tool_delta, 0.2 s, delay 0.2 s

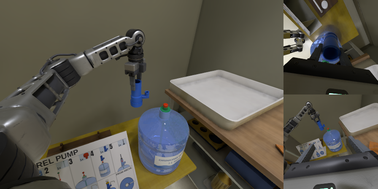R 338 113 20, -35 33 87, 93 10 34, 110. L -27 257 493, -1 100 0, 43 0 90, 52. Base. Head 34 32. Camera 1266, 0 53 85, 100 0 0

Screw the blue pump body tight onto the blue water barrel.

R500500500500500500500 L415503447500500487496 B500500500 E499500
